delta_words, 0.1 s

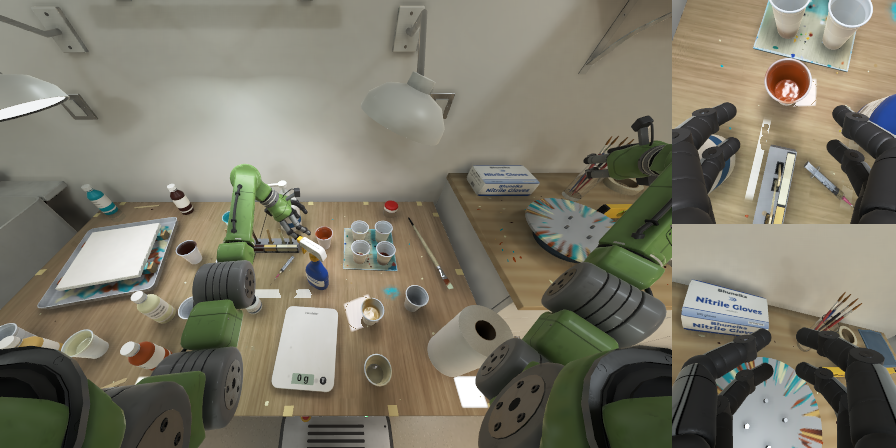R 700 327 513, 36 50 79, 88 -47 -10, 22, tips 18 -19 146, 18 19 146, -18 19 146, -18 -19 146. L -124 603 541, 52 85 11, 19 1 -98, 87, tips 18 51 147, 18 -51 147, -18 -51 147, -18 51 147. Base. Head 0 48. Camera 748, 0 75 67, 100 0 0

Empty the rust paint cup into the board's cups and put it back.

R right 0 close 1t500500500i500500500m500500500r500500500 L right 38 down 9 ccw 3 tipright 2 open 1t500500500i500499500m500499500r500501500 B500500500
